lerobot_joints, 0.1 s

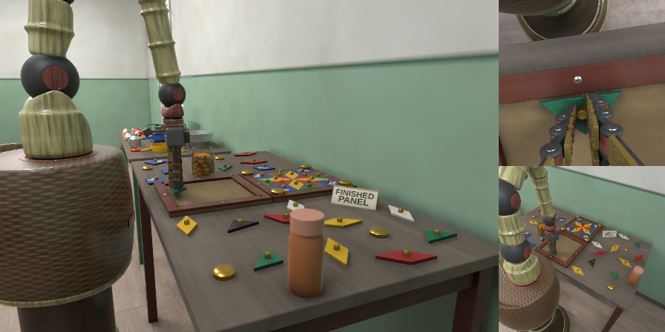R joints -34 7 37 126 -1 10 21, 301 181 59, 0 -1 -100, -23 97 0, 12. Torso joints 308. Base. Camera 465 -935 371, 6 97 -23, 100 -6 0
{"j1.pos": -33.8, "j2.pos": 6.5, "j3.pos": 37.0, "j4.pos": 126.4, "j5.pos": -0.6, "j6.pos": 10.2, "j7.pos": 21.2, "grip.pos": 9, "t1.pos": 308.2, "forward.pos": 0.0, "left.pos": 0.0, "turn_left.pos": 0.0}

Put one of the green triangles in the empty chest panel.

{"j1.pos": -33.7, "j2.pos": 7.3, "j3.pos": 37.6, "j4.pos": 126.0, "j5.pos": -0.5, "j6.pos": 9.2, "j7.pos": 21.0, "grip.pos": 0, "t1.pos": 308.1, "forward.pos": 0.0, "left.pos": 0.0, "turn_left.pos": 0.0}
